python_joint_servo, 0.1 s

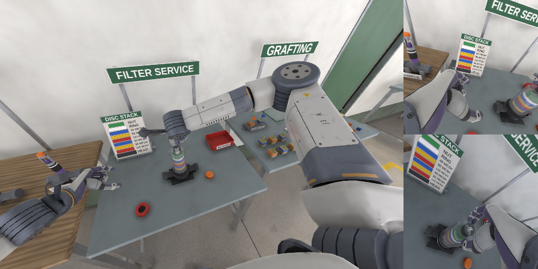R joints 107 26 -113 109 61 -72 98, 558 -65 215, 0 0 -100, 99 -13 0, 47, tips 15 16 124, 24 78 125, 7 78 126, -10 40 66, -22 39 60. L joints 26 70 -43 129 30 -38 105, 509 188 190, 25 -72 -64, -94 -33 0, 50, tips 15 -2 124, 15 -92 125, 6 -43 74, -10 -40 66, -22 -39 59. Torso joints 728. Base. Camera 130 -29 648, 71 -26 -65, -34 -94 0
right.servo_j([1.872, 0.458, -1.979, 1.906, 1.070, -1.255, 1.715])
right.gripper.move(0.047)
right.move_thumb(0.015, 0.016, 0.124)
right.move_index(0.024, 0.078, 0.125)
right.move_middle(0.007, 0.078, 0.126)
right.move_ring(-0.010, 0.040, 0.066)
right.move_little(-0.022, 0.039, 0.060)
left.servo_j([0.448, 1.214, -0.757, 2.245, 0.532, -0.668, 1.840])
left.gripper.move(0.050)
left.move_thumb(0.015, -0.002, 0.124)
left.move_index(0.015, -0.092, 0.125)
left.move_middle(0.006, -0.043, 0.074)
left.move_ring(-0.010, -0.040, 0.066)
left.move_little(-0.022, -0.039, 0.059)
torso.move(0.728)
base.move(0.000, 0.000, 0.000)

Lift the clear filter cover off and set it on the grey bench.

right.servo_j([1.867, 0.458, -1.981, 1.906, 1.065, -1.259, 1.725])
right.move_middle(0.007, 0.078, 0.125)
right.move_little(-0.021, 0.040, 0.059)
left.servo_j([0.448, 1.213, -0.757, 2.245, 0.532, -0.669, 1.840])
left.move_index(0.015, -0.091, 0.125)
left.move_middle(0.006, -0.043, 0.075)
left.move_ring(-0.010, -0.040, 0.067)
left.move_little(-0.021, -0.039, 0.059)
